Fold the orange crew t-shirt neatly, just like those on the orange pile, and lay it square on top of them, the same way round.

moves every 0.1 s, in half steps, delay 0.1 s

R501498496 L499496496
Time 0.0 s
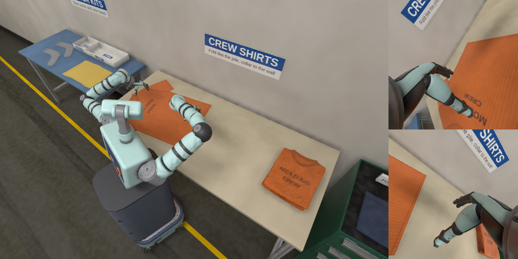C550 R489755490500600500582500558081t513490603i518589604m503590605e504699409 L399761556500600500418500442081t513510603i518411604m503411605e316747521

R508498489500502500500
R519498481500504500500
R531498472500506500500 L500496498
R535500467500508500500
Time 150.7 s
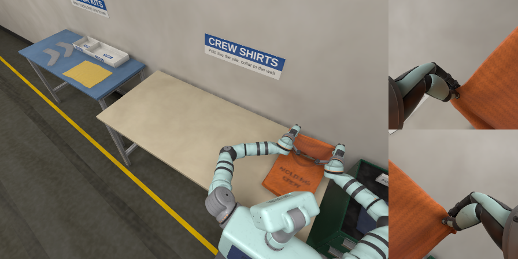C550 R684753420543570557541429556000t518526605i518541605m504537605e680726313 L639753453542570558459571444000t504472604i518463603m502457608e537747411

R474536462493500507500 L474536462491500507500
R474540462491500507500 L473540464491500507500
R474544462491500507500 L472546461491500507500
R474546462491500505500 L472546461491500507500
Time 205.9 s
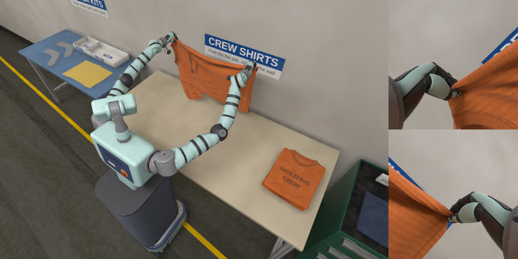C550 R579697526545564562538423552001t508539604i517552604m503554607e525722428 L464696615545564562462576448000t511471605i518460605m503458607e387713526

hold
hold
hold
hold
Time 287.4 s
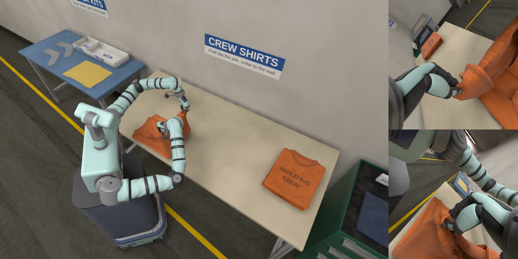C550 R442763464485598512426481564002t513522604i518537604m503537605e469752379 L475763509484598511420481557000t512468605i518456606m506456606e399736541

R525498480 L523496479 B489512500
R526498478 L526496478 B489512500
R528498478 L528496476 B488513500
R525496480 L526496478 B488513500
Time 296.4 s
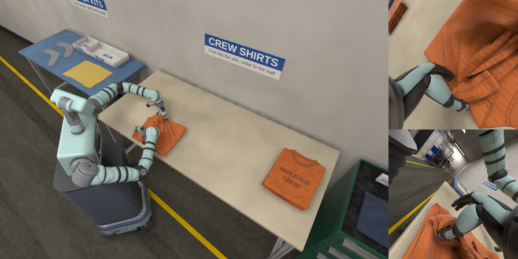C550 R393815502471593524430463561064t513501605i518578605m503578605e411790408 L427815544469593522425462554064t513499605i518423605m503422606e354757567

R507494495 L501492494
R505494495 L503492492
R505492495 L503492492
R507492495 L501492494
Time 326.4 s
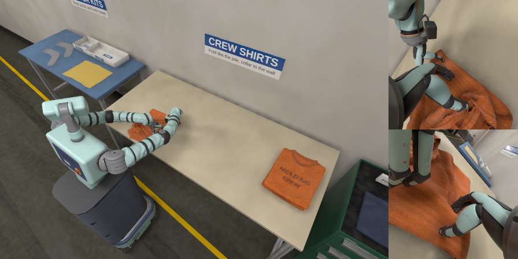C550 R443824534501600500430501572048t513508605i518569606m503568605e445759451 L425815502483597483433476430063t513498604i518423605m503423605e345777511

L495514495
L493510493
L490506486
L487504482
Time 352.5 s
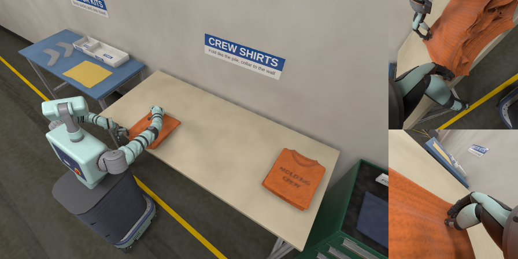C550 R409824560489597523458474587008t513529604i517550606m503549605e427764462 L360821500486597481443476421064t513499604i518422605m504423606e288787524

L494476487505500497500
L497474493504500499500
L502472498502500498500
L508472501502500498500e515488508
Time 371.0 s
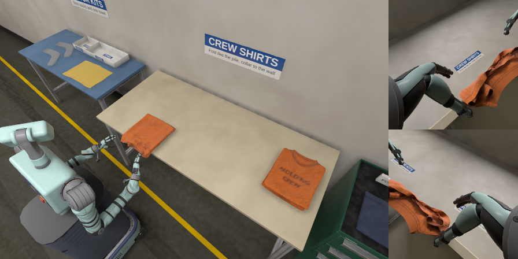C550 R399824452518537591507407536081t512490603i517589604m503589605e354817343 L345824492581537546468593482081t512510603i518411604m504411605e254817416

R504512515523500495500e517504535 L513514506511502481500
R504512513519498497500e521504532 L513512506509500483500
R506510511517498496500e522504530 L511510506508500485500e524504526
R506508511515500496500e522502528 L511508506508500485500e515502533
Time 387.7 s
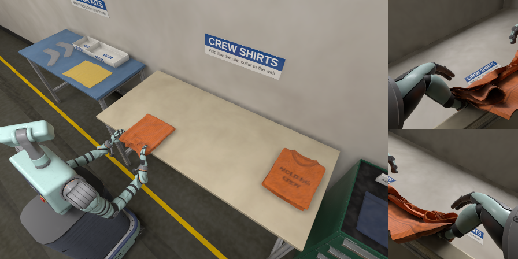C550 R407820471519511598502401510059t513503604i517571605m503579605e370818364 L361820504587511549491599494060t513494605i517422605m504421605e271818435

R498502498t500505500i500495500m500495500 L498504498t500495500i500505500m500505500
R498502498t500505500i500495500m500495500 L498502498t500496500i500505500m500505500
R498502498t500504500i500495500m500495500 L498502498i500505500m500505500
R498502498t500504500m500495500 L498502498t500497500i500505500m500505500
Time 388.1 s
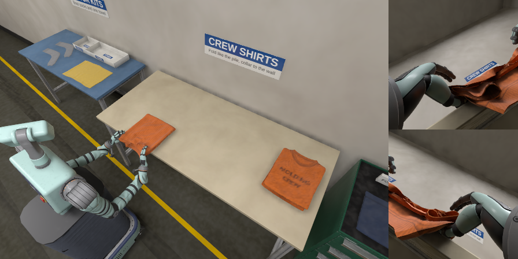C550 R407821471519511598502401510047t513509604i517565605m503572605e370818364 L361821504587511549491599494047t513488604i517429605m504427605e272818435

R498502498t500504500i500496500m500495500 L498502498t500497500i500505500m500505500
R498502498t500504500i500496500m500495500 L498502498t500497500i500505500m500505500
R498502498t500504500i500496500m500495500 L498502498t500497500i500505500m500505500
R498504498t500504500i500496500m500495500 L498502498t500497500i500505500m500505500
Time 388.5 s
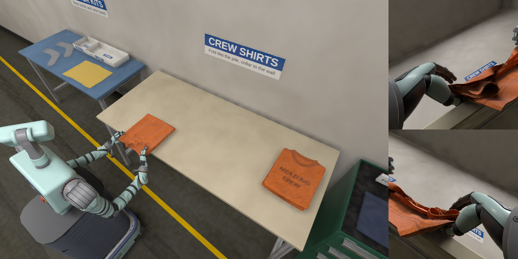C550 R407822471519511598502401510037t513513604i517560605m503566605e370818364 L361823504587511549491599494038t513485604i517435605m504433605e272818435

R500504498t500504500i500496500m500495500 L498504498t500497500i500505500m500505500
R500502498t500504500i500496500m500495500 L500504498t500496500i500505500m500505500
R498502498t500505500i500496500m500495500 L500502498t500496500i500505500m500505500
R498502498t500505500i500496500m500495500 L498502498t500496500i500505500m500505500
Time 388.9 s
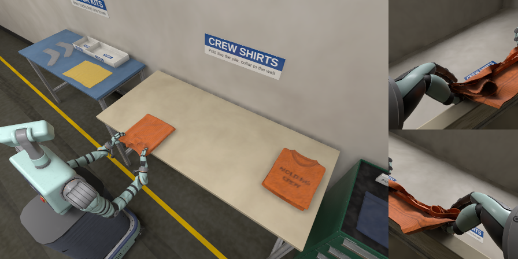C550 R407824471519510598502401510027t513518605i517555605m503560605e370818365 L361824504587511549491599494029t513482604i517441605m504439605e272818435

R498502498t500505500i501496500m500495500 L498502498t500496500i500505500m499505500
R498502498t500505500i501496500m500495500 L498502498t500496500i500506500m499505500
R498502498t500505500i500496500m500495500 L498504498t500496500i500506500m500505500
R498502498t500505500i500496500m500494500 L498504498t500496500i500506500m500506500
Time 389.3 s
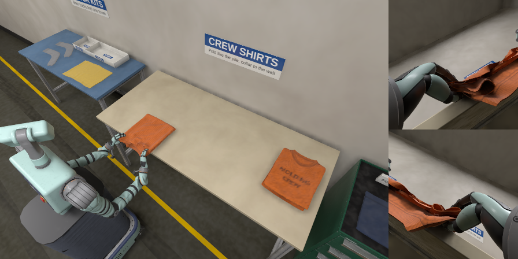C550 R407825471519511598502401510017t513523605i518550605m503554605e370818365 L361825504587511549491599494019t513477605i517447606m503445606e272818435

R498504498t500505500i500496500m500494500 L498502498t500495500i500506500m500506500
R498504498t500506500i500495500m500494500 L498502498t500495500i500506500m500506500
R498502498t500507500i500495500m500494500 L498502500t500495500i500507500m500506500
R498502498t500508499i500494499m500493499 L498502500t500494499i500507498m500507499
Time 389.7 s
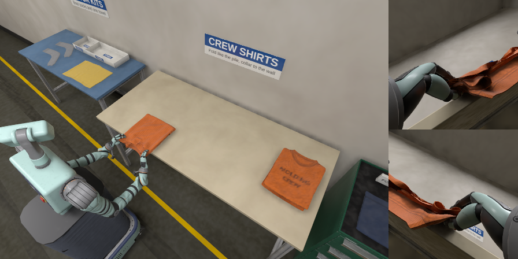C550 R406827470519510598502401510009t513526605i518547606m503549606e370817365 L360826504587511549491599494008t513473605i517453606m503452606e273818435

R498502498t500504499i500493498m500492499 L498502498t500493500i500508498m500507499
R500502498t500507498i499496499m500496498 Lt500496499i500504499m500508499
Rt501519494i498489496m501493496 Lt500493498i500505498m501504498
Rt503531488i497483492m501489494 L500500500t501481494i499513495m501508496
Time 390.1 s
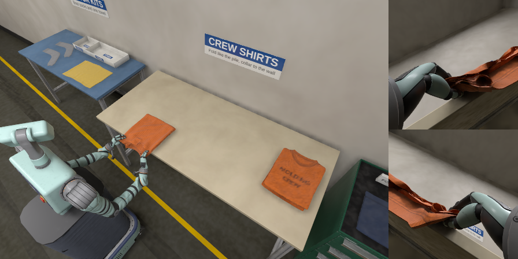C550 R406827470519510598502401510007t513526606i519545606m503546608e371817366 L360827504587510549491599494006t513474606i518457606m503454607e273818436

Rt504537482i497477488m501486492 Lt503470488i497520490m501512493
Lt504464483i495524487m501515492
Li493522488
Li495523487
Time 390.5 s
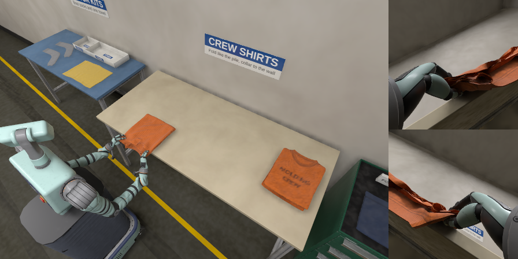C550 R406827470519510598502401510005t513528606i519544606m501546606e371817366 L360827504587510549491599495003t513473605i519458606m501455607e273817436

hold
Rt504536482
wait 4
R500492502496500499500 L502492500499500504500
R501484504492500501500 L506484503497500508500
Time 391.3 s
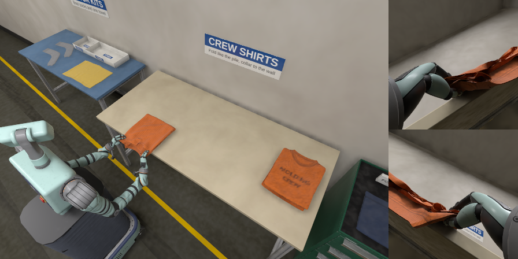C550 R406827470519510598502401510005t513528606i518544606m501546606e371817366 L360827504587510549491599495003t513472605i518458606m504455607e273818436

R501476504488502502500 L504476503495500509500
R502468502488502502500 L502468500494498511500
R502464500488502502500 L500462500494498511500
R502460500486502502500 L500460502492498513500
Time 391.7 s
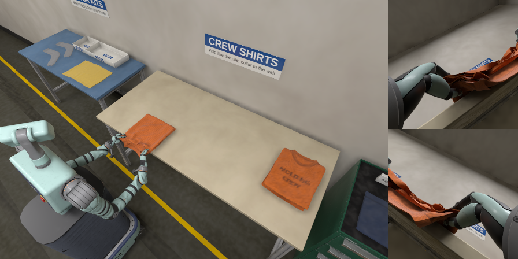C550 R407823471519519596503402518005t513528606i518544606m501546606e370818362 L361823504585518549484598491003t513472606i518458606m504456607e270818434

R502458502485502504500 L504458503492498515500
R501456504483502504500 L503456505492498515500
R501452506481502503500 L503454505492498515500
R503450505481504505500 L503450505489496517500
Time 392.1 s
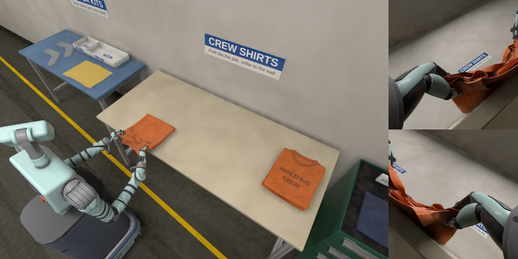C550 R407815472520531593506405530005t513527606i518544606m501545606e372818357 L362815505582531548473595484003t513472606i518458606m504456607e264818435

R505448505481504505500 L503446505489496517500
R505446507479504505500 L505444507489496517500
R505444509479504505500 L507444507487496518500
R507444509477504505500 L507444509487496520500t504465482
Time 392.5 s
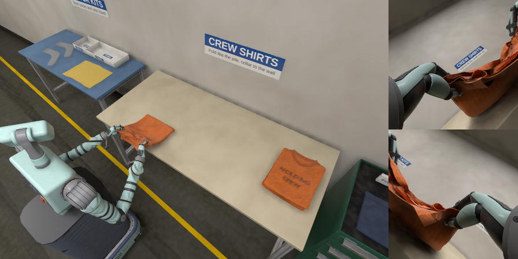C550 R409804474521546586511411544005t513527606i518544606m501545605e385816355 L363804507575545547462589476003t513473606i518458605m504456607e258815445

R507444509477506507500 L507444509487494520500
R506444511477508507500 L509444509487494520500
R508442511475508506500e564462546 L508442511487494520500
R508442511475506506500 L508442513485492520500
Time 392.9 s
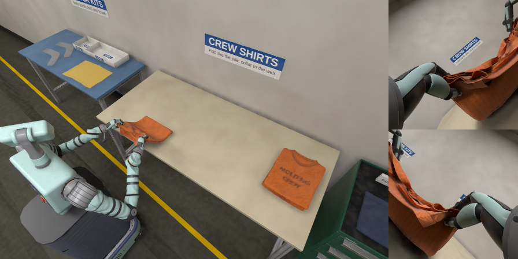C550 R410793476522561576518421558004t513527606i518544606m501544605e401809360 L365793509566561544450579465003t513473606i518458605m504457607e257808463

R510442514475506506500 L510442514485492522500e543460565
R512440514475508506500 L512440514485492522500e549456560
R510440516477508507500 L512440514485492520500e557456551
R510440516476508509500 L512440514487494520500
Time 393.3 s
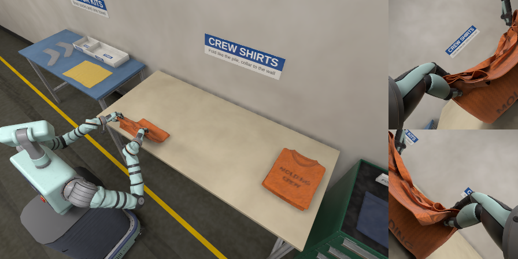C550 R413781479521575562525434571004t513527606i518544606m501544605e411800373 L367781512552575540441566453003t513473606i518458605m504457606e266799477

R510440514476506509500m503489495 L510440514487494520500
R510440516477506507500 L510440514485494520500
R510440516479506507500 L512440516485494518500
R510440516478506509500t504538481 L512442516485494518500
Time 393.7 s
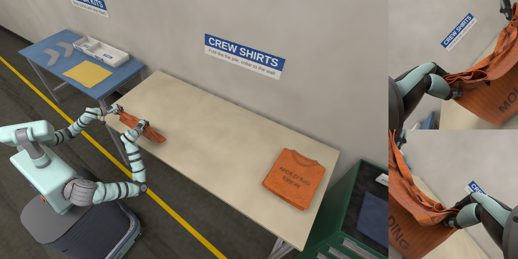C550 R415769483519586547532449580004t513527606i518543606m501543605e414790389 L369769516539586533434551444003t513473606i518458605m504457606e279789486

R512444516478506509500m503489494 L512444516485494516500
R512446516481506507500 L512444514488494514500
R510446514483506505500 L510446514488494514500
R510450514485506506500 L510450514488494514500
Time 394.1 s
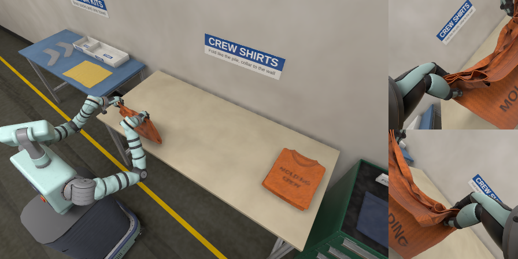C550 R418757487514594532539465585004t514527606i518543606m506544605e414778403 L372757520526593524432536436002t513473606i518458605m504457606e292776491

R508452511485504506500 L510454512490496513500
R508456511487504506500 L508456511490496511500
R506460511489504506500 L508460511491496509500
R507464509489504504500 L507464509493498509500
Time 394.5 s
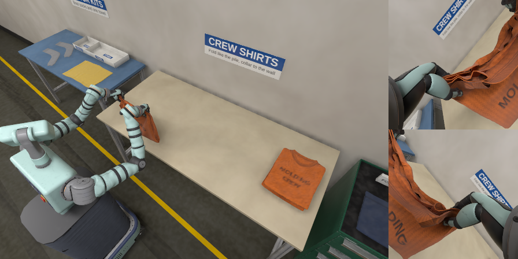C550 R420748490510597520543477587004t514527606i519543606m507543605e413765412 L374748523516597516431522431002t513473606i518459605m504457606e301763493

R507468507491504505500 L505468507495498507500
R505472507493502503500 L505472505495496505500
R502482502496500501500 L502482502
hold
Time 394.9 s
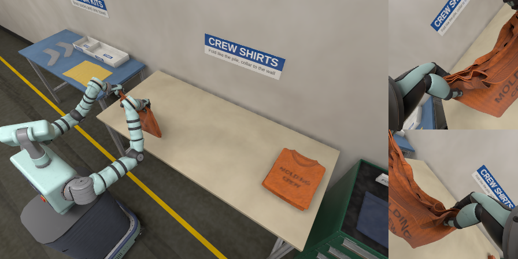C550 R422741492507599513546485588004t514527606i518543606m507543605e412756417 L376741525510599510431514429002t513473606i518459605m504457606e305754494

L498496498500500500500
hold
hold
hold
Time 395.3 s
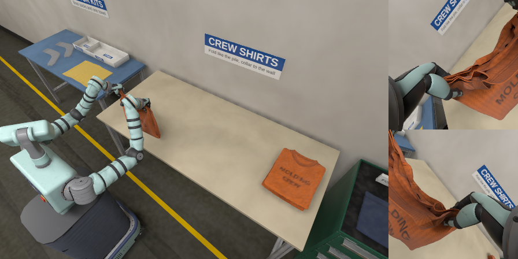C550 R422741492506599512546486588004t514527606i518543606m507543605e412755417 L376741525510599510432514428002t513473606i518459605m504457606e306753494

hold
R499496496 L497496495
R499496494 L495496495
hold
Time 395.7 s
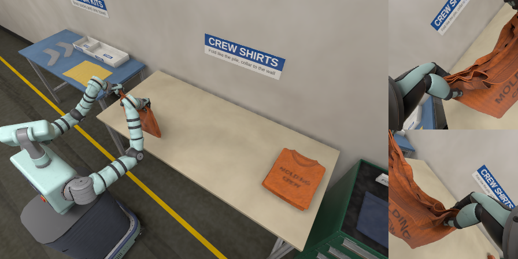C550 R422741492507599513546486588004t514527606i518543606m507543605e412755417 L376741525510599510432514428002t513473606i518459605m504457606e306754494

hold
L499496496
hold
hold
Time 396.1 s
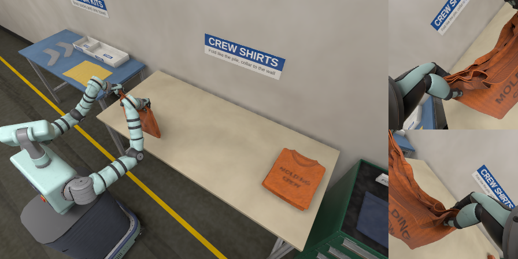C550 R422741492507599513546486588004t514527606i518543606m507543605e412755417 L376741525510599510432514428002t513473606i518459605m504457606e306754494

hold
hold
hold
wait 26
R493490491500502502500 L493492491498498500500
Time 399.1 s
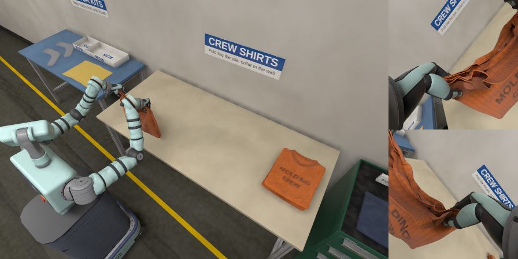C550 R422741492507599513546486588004t514527606i518543606m507543605e412755417 L376741525510599510432514428002t513473606i518459605m504457606e306754494

R490486484499504506500 L488486486496498499500
R487484480497504508500 L485482481494496499500
R485482478497504508500 L483482477492496499500
R484478473499504508500e502492500 L482480475492496499500
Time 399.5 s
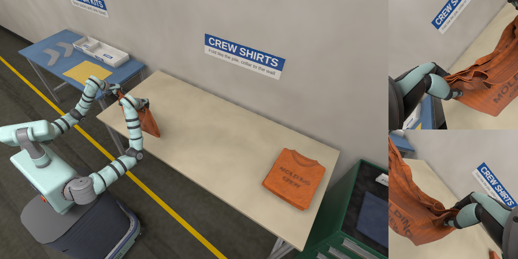C550 R420739489503599511549489587004t514527606i518543606m507543605e411755418 L374739522510599507433512426002t513473606i518459605m504457606e306753494

R482478471499506508500e513486494 L482478475490494498500e488482510
R481478469498506510500e524478486 L478476470490494498500e475470518
R477476466498506512500e532470479 L475476468488494498500e464462521
R475474464496506512500e539462472 L475476466488494498500e460456522
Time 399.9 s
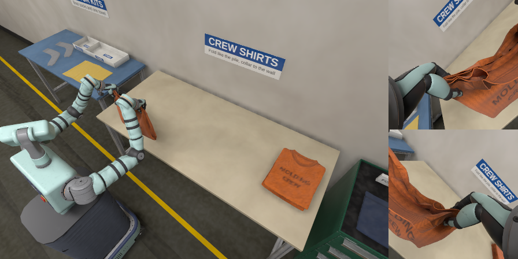C550 R416735483496599511553492584004t514526606i518543606m507543605e414752416 L370735516512599500437508423002t512473606i518459605m504457606e302750496

R475474462496506514500e544454464 L473474464488494498500e457452520
R476474460498504514500e543452460 L471474463486496498500e457454516
R474474460498504514500e537450459 L472474461486496498500
R472476457498504516500e533452458 L470476459486496498500
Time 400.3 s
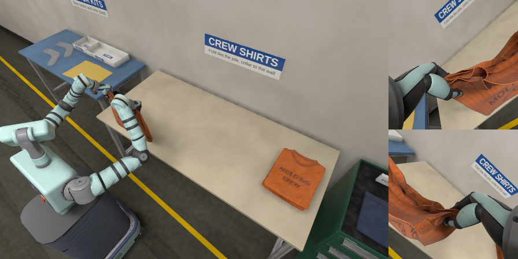C550 R410730475488599510557498582004t514526606i518543606m507543605e424742408 L364730508514599492440502420002t512473606i518459605m504457606e292739501

R472476457498502516500e529454458 L468476461486498498500
R472478457498502514500e525460457 L468478459486498498500
R472478455498502514500 L470478459486498498500
R470478457498500514500 L470478459488500496500
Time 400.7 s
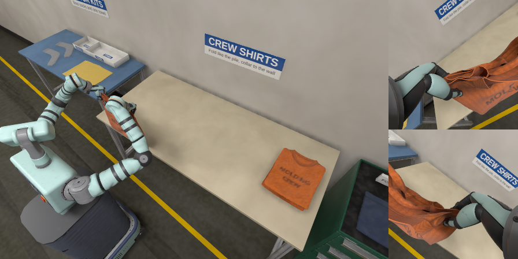C550 R404726466479597509559505580004t514526606i518543606m507543605e430732398 L357726499516597483442495418002t512473606i518459605m504457606e284732503

R472480459498500512500 L470480459488500496500
R472482459498500512500 L470482461488500498500
R474482460498500512500 L471482463488500498500
R475484462498500510500e507490481 L473484464490500498500e480488499
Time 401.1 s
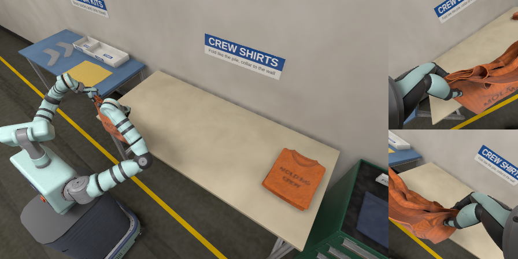C550 R397722457470595509559511580004t513526606i518543606m507543605e433725391 L351722491518595475443490419002t512473606i518459605m504457606e276726503

R475484464500500510500 L475484464492500499500e484492500
R477486466499500508500 L477486466492500499500
R479488468499500508500 L478488470492500499500
R482490473 L480490473492500499500
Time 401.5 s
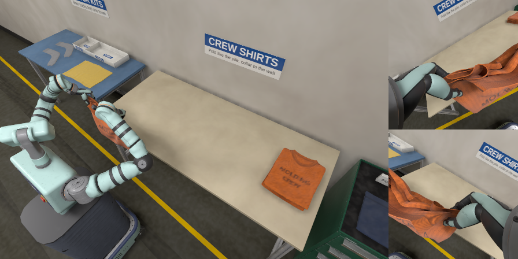C550 R392720450465593509559514580004t513526606i518543606m507543605e435722386 L346720483520593470443486419002t512473606i518459605m504457606e271723502

R484490475499500506500 L482490475494500497500
R485492478499500506500 L485492478496500499500
R487492482 L486492484496500499500
R494494489 L492494489
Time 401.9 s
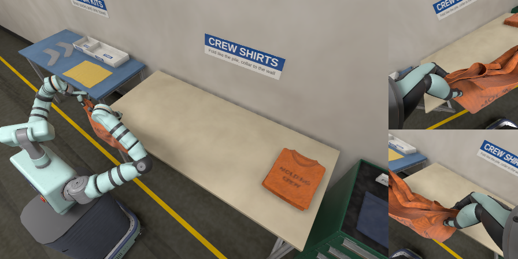C550 R388718445461592509558517580004t513526606i518543606m507543605e435720382 L342718478521592466443483420002t512473606i518459605m504457606e267720502

hold
R498498498500500502500
hold
hold
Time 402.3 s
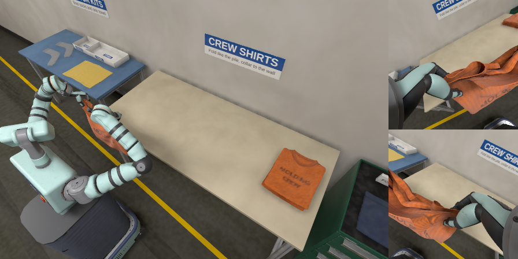C550 R388718444460591509558517580004t513526606i518543606m507543605e435719381 L342718478521591465443483420002t512473606i518459605m504457606e266720501

hold
hold
hold
hold
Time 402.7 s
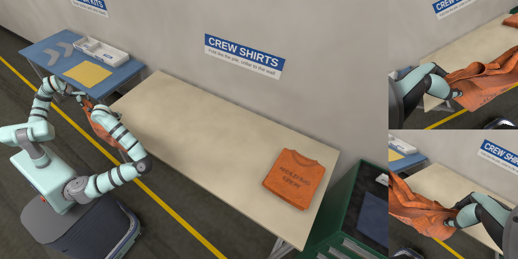C550 R388718444460591509558517580004t513526606i518543606m507543605e435719381 L342718478521591465443483420002t512473606i518459605m504457606e266720501

hold
hold
hold
hold
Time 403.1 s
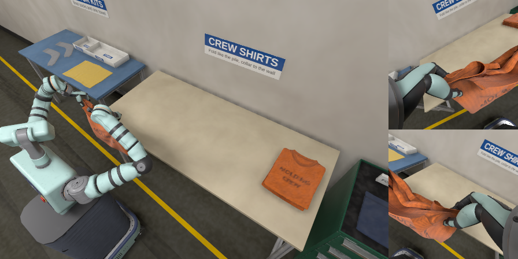C550 R388718444460591509558517580004t513526606i518543606m507543605e435719381 L342718478521591465443483420002t512473606i518459605m504457606e266720501

hold
hold
hold
hold
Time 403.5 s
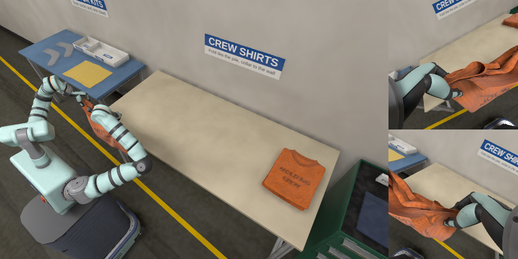C550 R388718444460591509558517580004t513526606i518543606m507543605e435719381 L342718478521591465443483420002t512473606i518459605m504457606e266720501

hold
B501497500
B502492500
B503488500
B504484500
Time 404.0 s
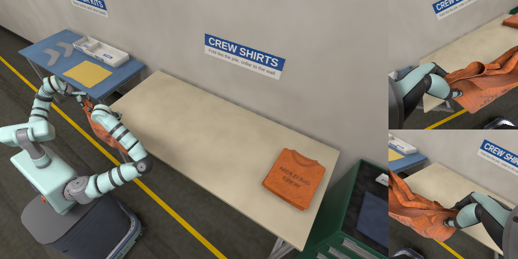C550 R389718444461591509558517580004t513526606i518543606m507543605e437719380 L343718477521591465443483420002t512473606i518459605m504457606e268720501

B506480500
B507476500
B508472500
B509468500
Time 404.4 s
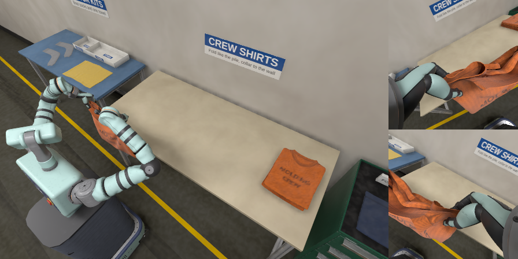C550 R399718440460591509558517580004t513526606i518543606m507543605e445719377 L353718474521591465443483420002t512473606i518459605m504457606e277720498

B510464500
B511461500
B513457500
B514453500
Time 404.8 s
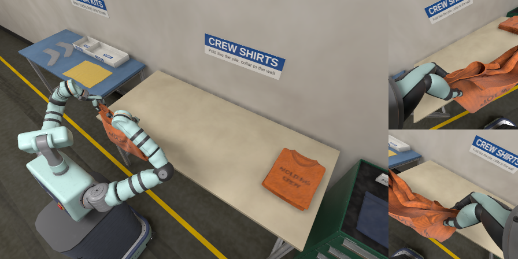C550 R415718434460591509558517580004t513526606i518543606m507543605e461719372 L369718467521591465443483420002t512473606i518459605m504457606e292720492

B514451500
B515448500
B516444499
B516442499
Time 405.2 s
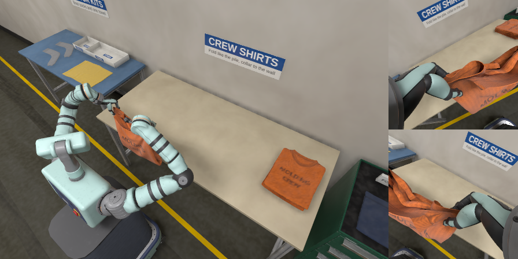C550 R437718426460591509558517580004t513526606i518543606m507543605e482719364 L391718460521591465443483420002t512473606i518459605m504457606e313720484

B517440500
B518438500
B519436500
B519434500
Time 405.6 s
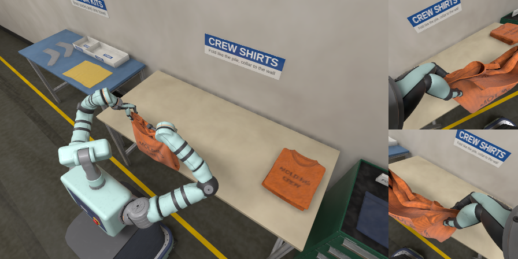C550 R464718416460591509558517580004t513526606i518543606m507543605e509719354 L418718450521591465442483420002t512473606i518459605m504457606e340720475

B519433500
B519432500
B520430500
B520430500
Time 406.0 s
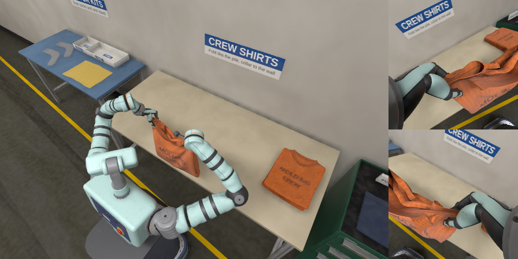C550 R494718405460591509558517580004t513526606i518543606m507543605e538719343 L448718439521591465442483420002t512473606i518459605m504457606e369720464

B520430500
B520430500
B520429500
B520430499
